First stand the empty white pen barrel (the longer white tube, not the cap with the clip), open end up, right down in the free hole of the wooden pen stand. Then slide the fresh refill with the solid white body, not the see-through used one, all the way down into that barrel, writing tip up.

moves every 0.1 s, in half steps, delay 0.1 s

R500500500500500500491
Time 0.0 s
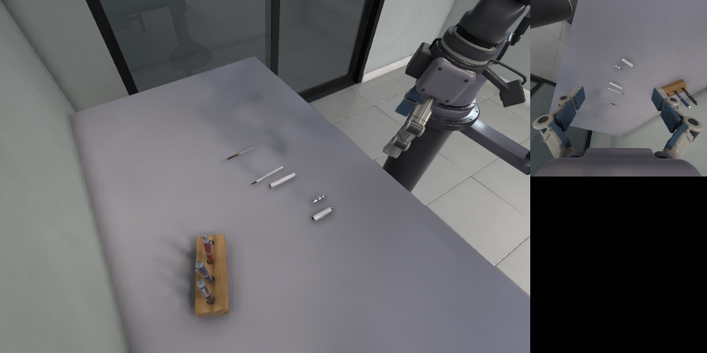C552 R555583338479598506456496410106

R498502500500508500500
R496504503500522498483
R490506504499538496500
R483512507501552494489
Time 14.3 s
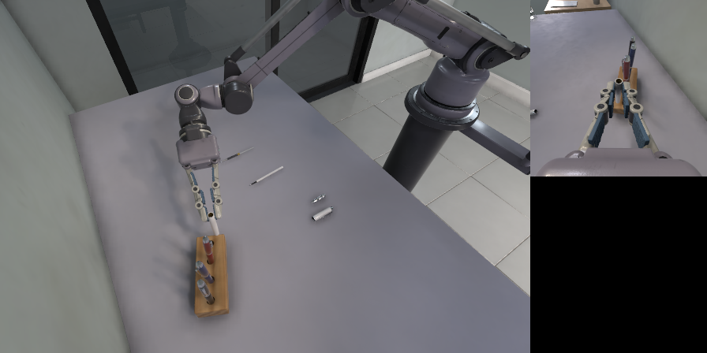C552 R474616319523544413403500475011

hold
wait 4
R486504488498498502500
R474510480498496502500
R481514485
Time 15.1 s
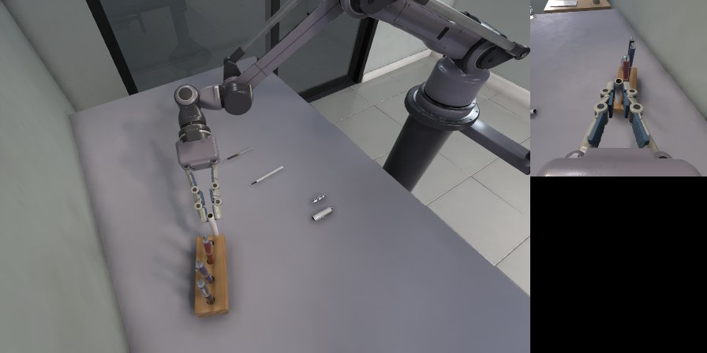C552 R473617318523544413403499474011

R493516495
R498510498
hold
R500500500
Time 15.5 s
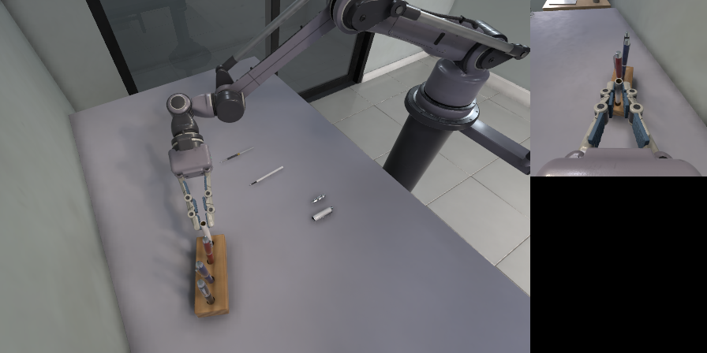C552 R470620316524544413404499473011

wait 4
R500502500
R500506500
R500510500500500498500
R500510500
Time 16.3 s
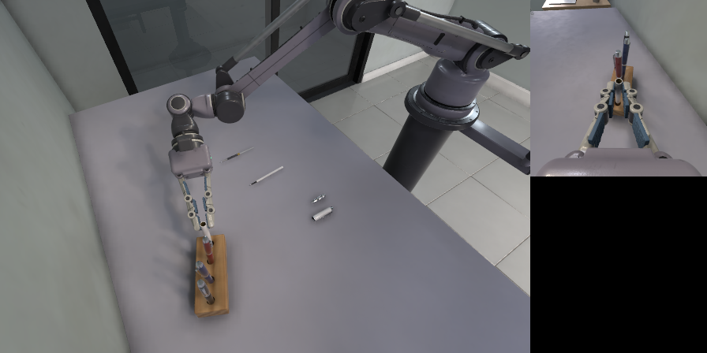C552 R470620316524544413404499473011

R500510500
R500512500
R500512500
R500510500
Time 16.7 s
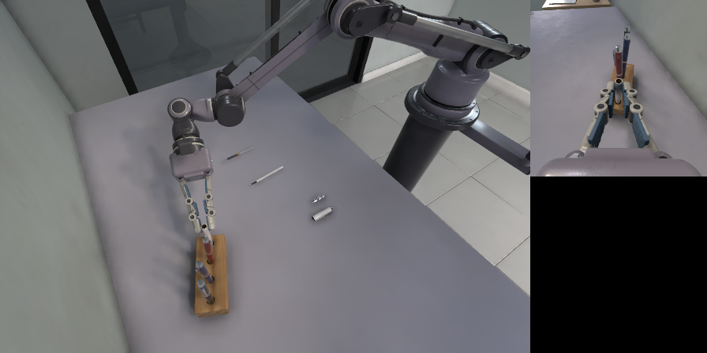C552 R470623316524544413404500473011

R500510500
R500510500
R500510500
R500512500
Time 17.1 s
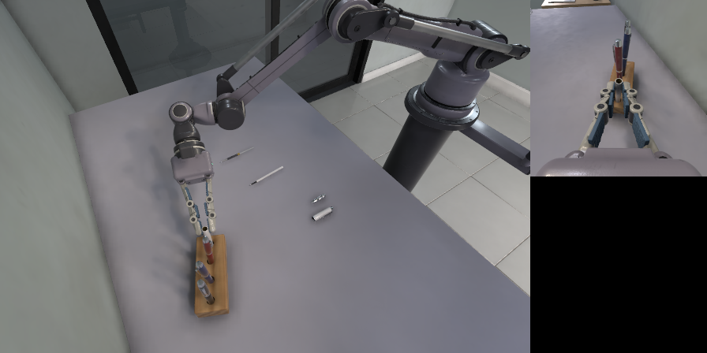C552 R470625316524544413404500473011

R500512500
R500510500
R500508500
R500510500
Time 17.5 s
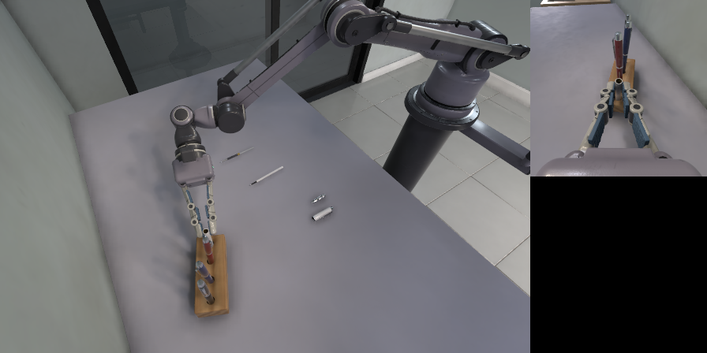C552 R470627316524544413404500473011

R500508500
R500506500
R500506500
R500500500
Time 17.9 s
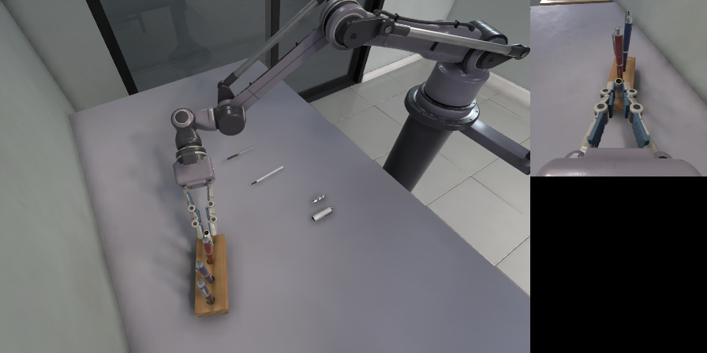C552 R470629316524544413404500473011

hold
hold
hold
hold
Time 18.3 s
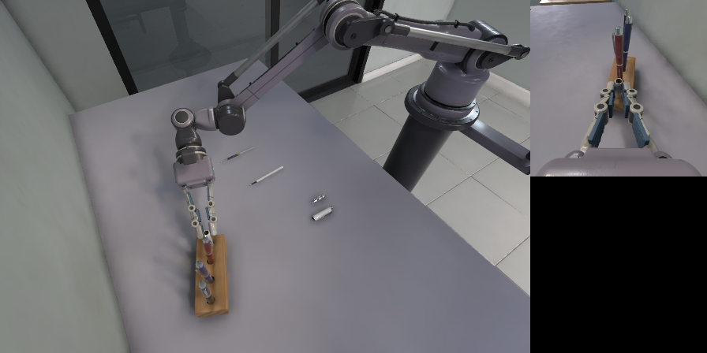C552 R470629316524544413404500473011

hold
R500500500500500500513
hold
hold
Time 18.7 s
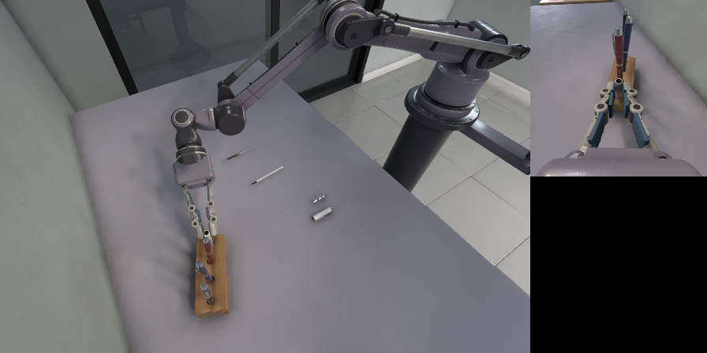C552 R470629316524544413404500473015

hold
hold
hold
hold
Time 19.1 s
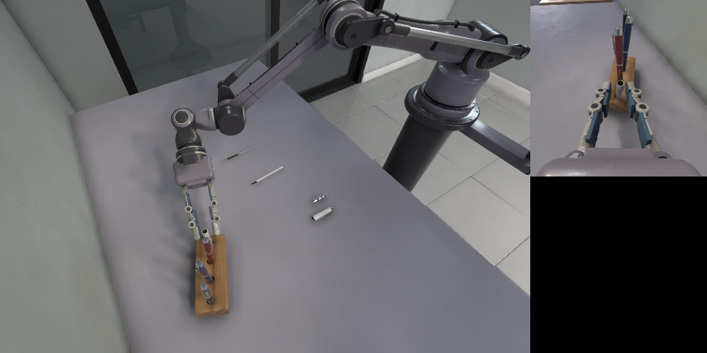C552 R470629316524544413404500473024

R494484525506502497500
R487468551515502491500
R485460576529506483500
R489460587544510474500
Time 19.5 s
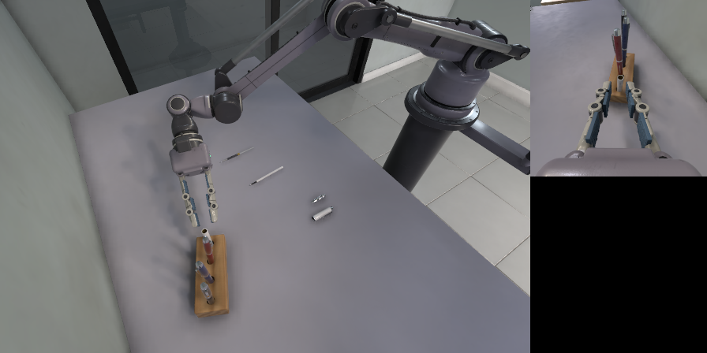C552 R468623326526552418403509476024

R497470586554514470500
R505482572554516470500
R515490562554518474500
R522496557557522476495
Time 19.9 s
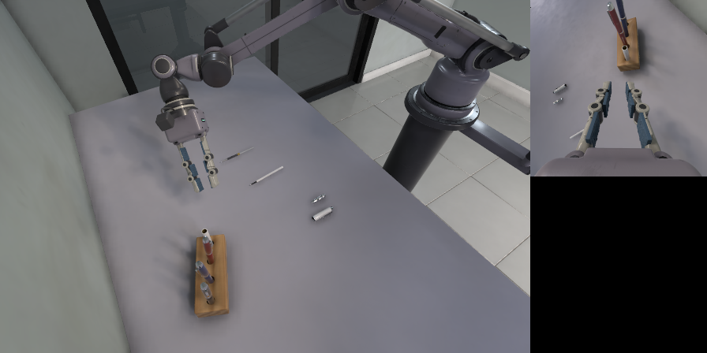C552 R468619341530572437406534493024

R529502548557524480500
R534504543556526482500
R541506537556528486500
R545508535557528490500
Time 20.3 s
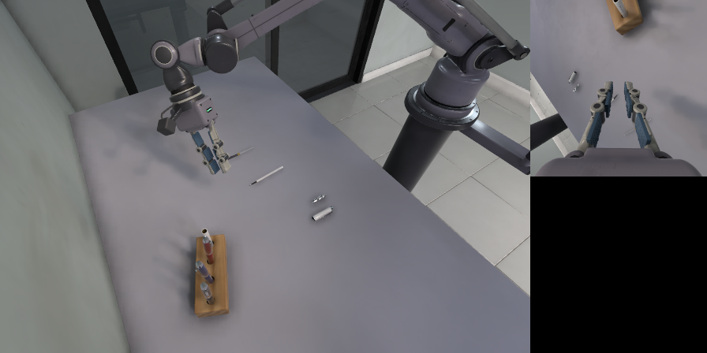C552 R476619353533589468415543532019

R548510528556530494500
R549510526556532496500
R548512520555532501500
R547516514553532503500
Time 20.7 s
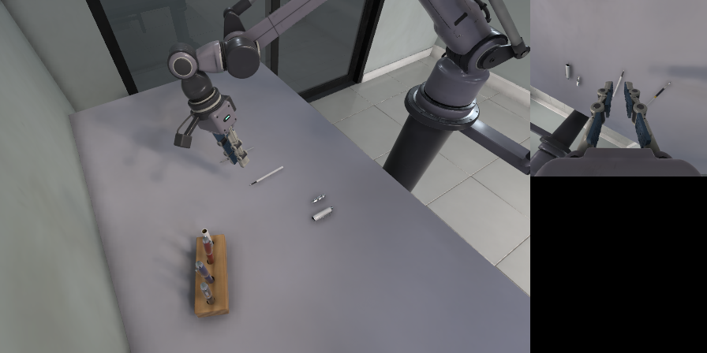C552 R487621359532595500428524565019

R538518510545528504500
R527516505536522506500
R514512502523514504500
R508510501513508502500
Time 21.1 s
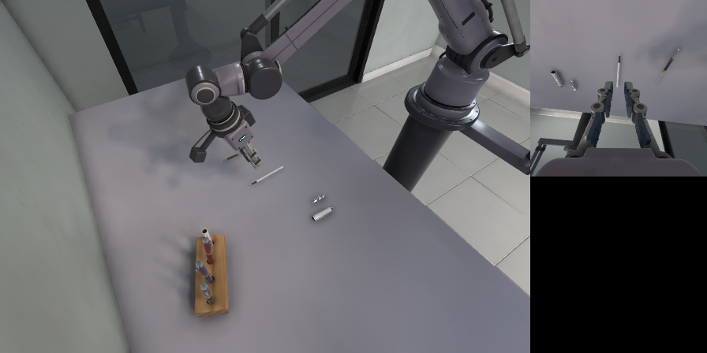C552 R493624360530593520441502580019

hold
hold
R500500500500500500500
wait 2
R502518500
R504538499
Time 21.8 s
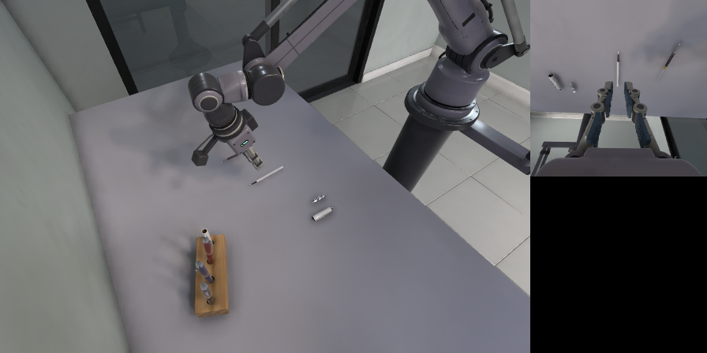C552 R494625360530593522442500581019

R504554501
R504562501500500498500
R502554502
R502540502
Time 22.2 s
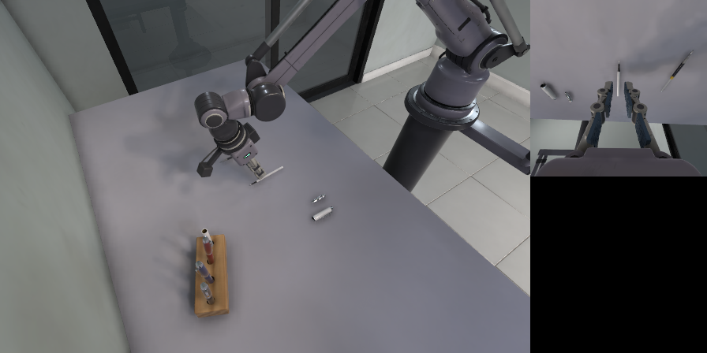C552 R495637360531593521442500581019

R500526500
R500516500
R500508500
hold
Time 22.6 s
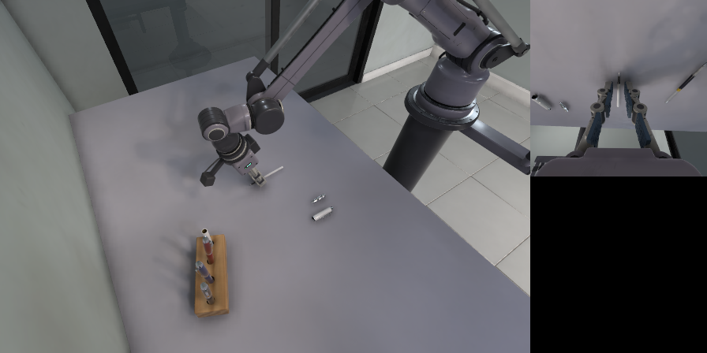C552 R495642361531593521442500581019

R500504500500500500490
R500504500500500500490
R502504500500500500483
hold
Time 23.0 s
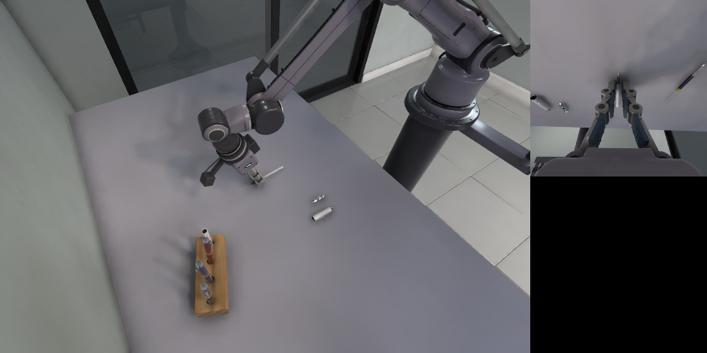C552 R495642361531593522442500582005

hold
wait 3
R499474494491496497500
R498448490483490495500
R493434485471482495500
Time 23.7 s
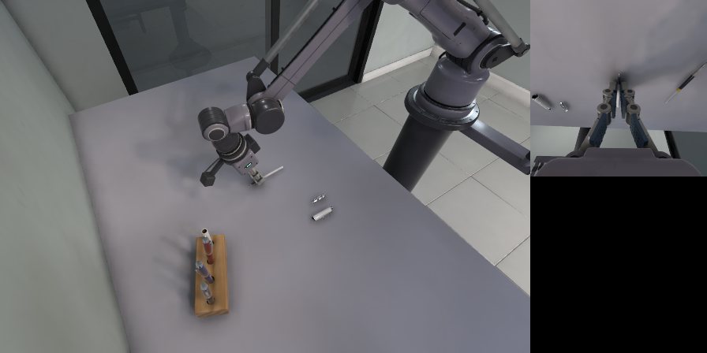C552 R495640360531593520441502581005

R490434477460476495500
R489440470456474493500
R488446466455474496500
R484452464455476500500
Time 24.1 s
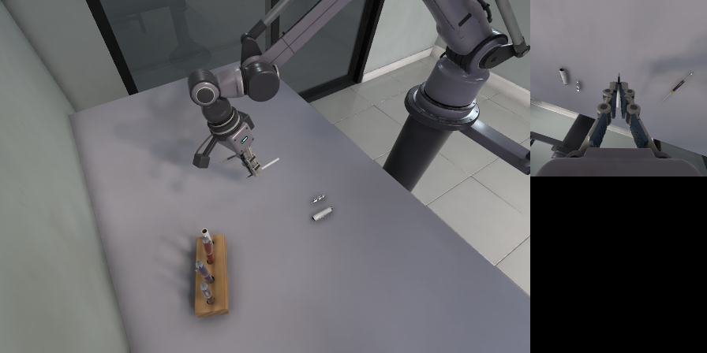C552 R492625354534594497428528564005

R483456462454476502500
R483460458454476504500
R482462456454478506500
R480462457455478508500
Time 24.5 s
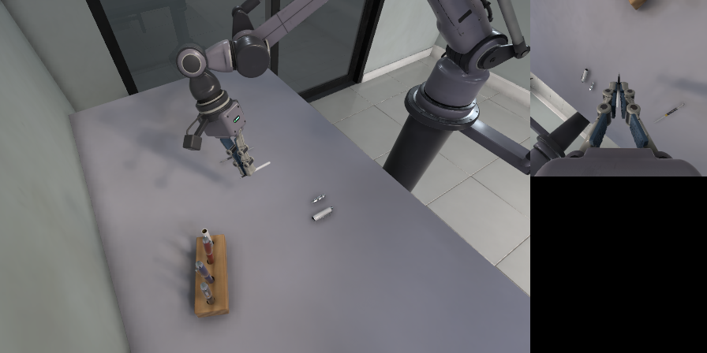C552 R489617347534590475419542540005

R481462459453480510500
R480466457453480512500
R480468457454482514500
R481468459454484516500
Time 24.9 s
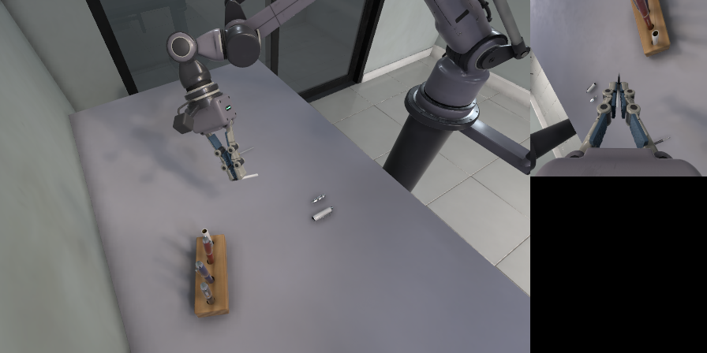C552 R484608336534579448410544508005

R479470459452486518500
R479474459453488520500
R479478461455488522500
R480482465455490524500
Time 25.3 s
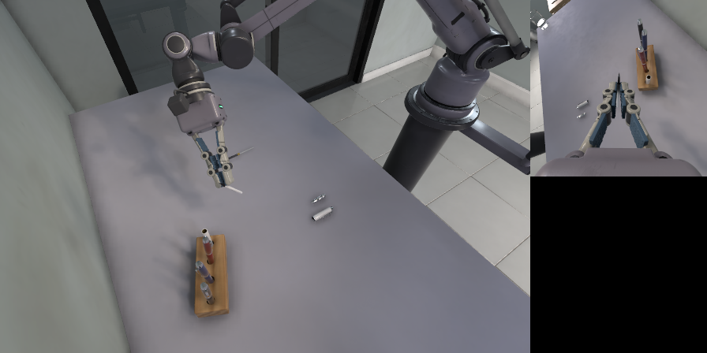C552 R480602328531564429406531487005

R480488469455494524500
R481496475463496521500
R484502480473498517500
R490506488482498511500
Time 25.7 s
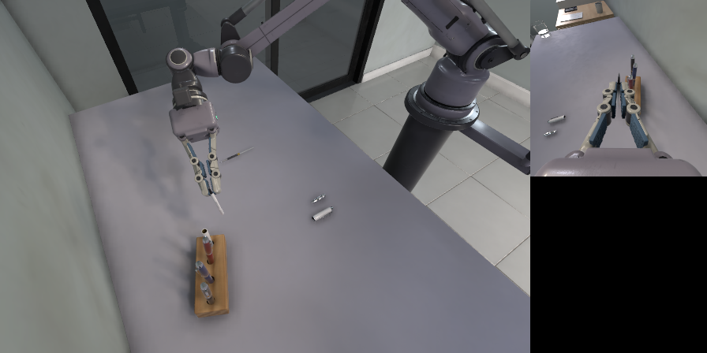C552 R475599321525542413403506475005

R493506495489500506500
hold
hold
R500500498
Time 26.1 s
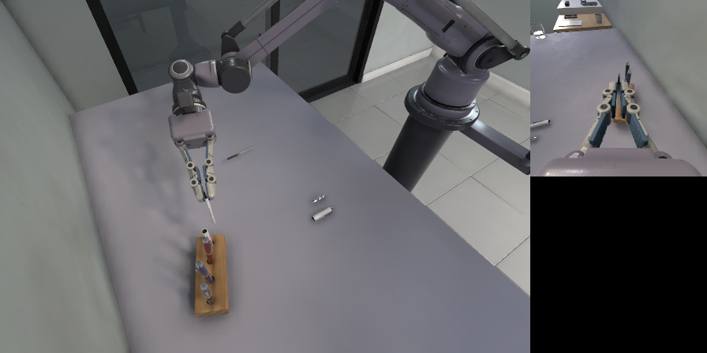C552 R474600320524537410403500475005

hold
hold
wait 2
R479508498495504497500
R463514496492508491500
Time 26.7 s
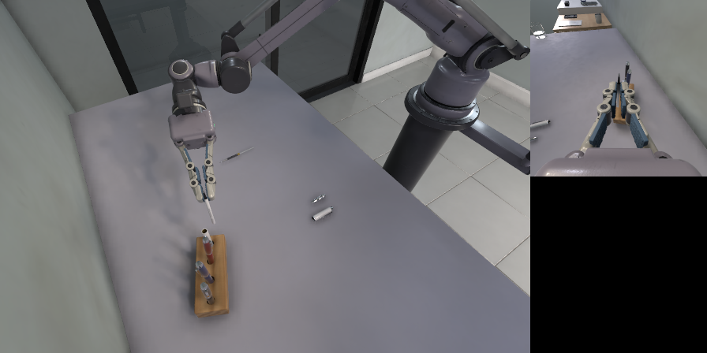C552 R474600320524537410403500475005

R469516497492506491500
R484514499
R494510499
hold
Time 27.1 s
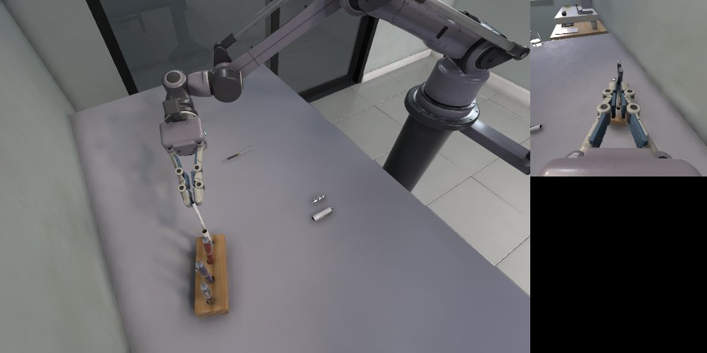C552 R468603319522532408403504478005

hold
hold
hold
R500502500500502500500
R500506500502502498500
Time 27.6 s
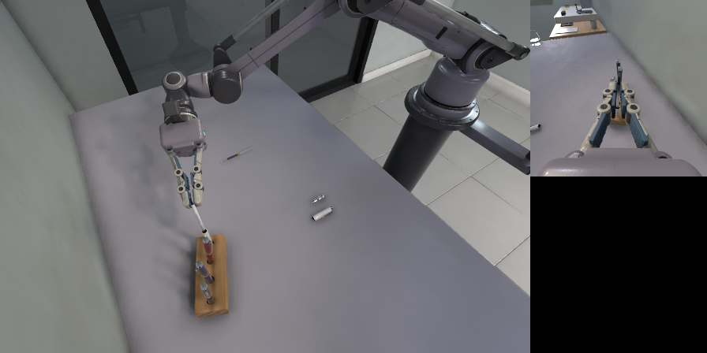C552 R468604319521532408402504479005

R500510500502502498500
R500512500
R500512500
R500512500
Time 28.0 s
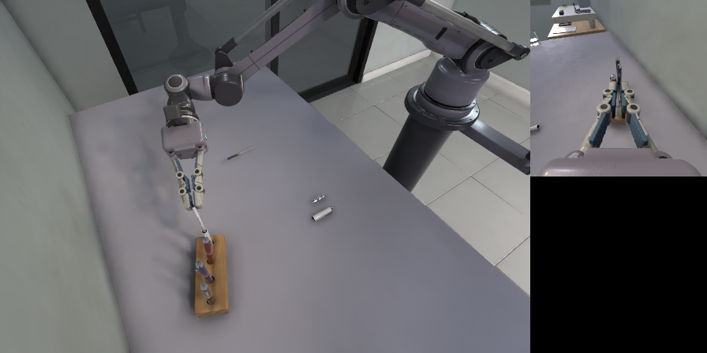C552 R468606319521533408402505480005

R502512500
R502510498
R500510498
R500512500
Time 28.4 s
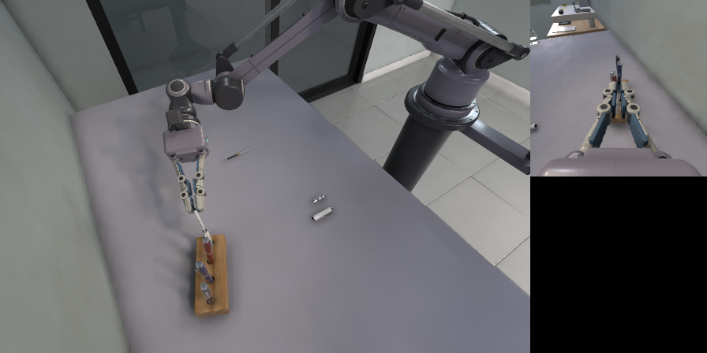C552 R468608319521533408402505480005

R502512500
R500512500
R500512500
R500510500
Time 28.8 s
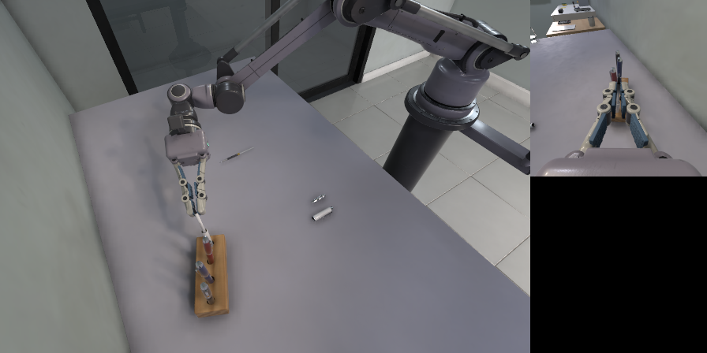C552 R468611319521533408402505480005

R502510500
R502512500
R500512498
R500512498
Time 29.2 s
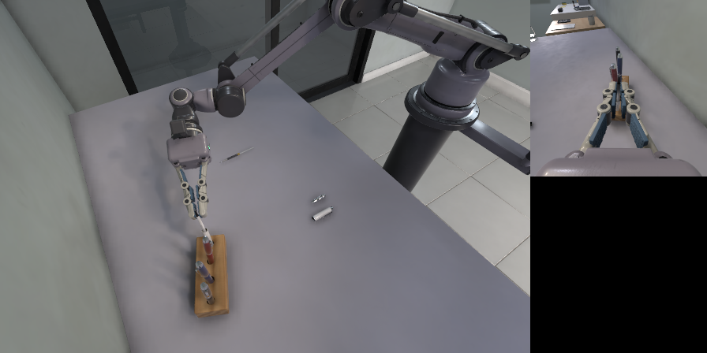C552 R468614319521533408402505480005

R500510500
R500510500
R500512500
R502512500
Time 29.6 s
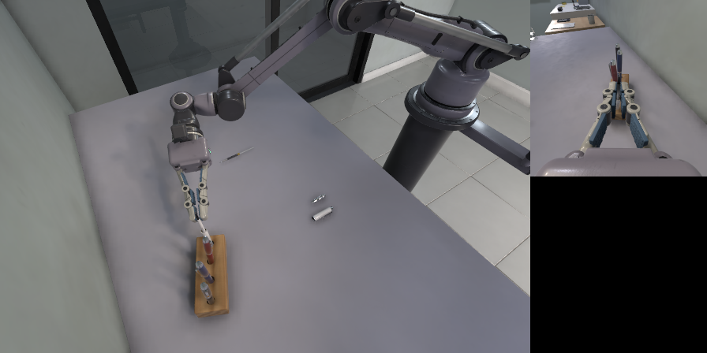C552 R469616318521532408402505480005

R502512500
R500512500
R500510500
R500510500
